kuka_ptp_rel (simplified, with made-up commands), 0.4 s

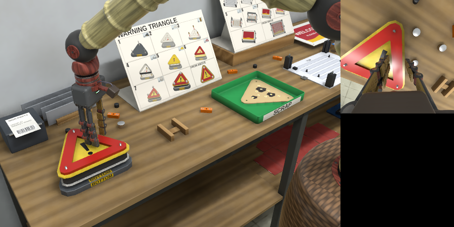R joints -31 43 19 66 0 52 2, 656 369 89, 0 -1 -100, 49 -87 1, 44. Torso joints 231. Base. Camera -140 688 709, 67 -50 -55, -60 -80 -1

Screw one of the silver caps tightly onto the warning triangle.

PTP_REL {A1 0.80, A2 0.10, A3 -2.04, A4 -2.16, A5 -0.09, A6 4.07, A7 -15.08}
GRIP(37.7)
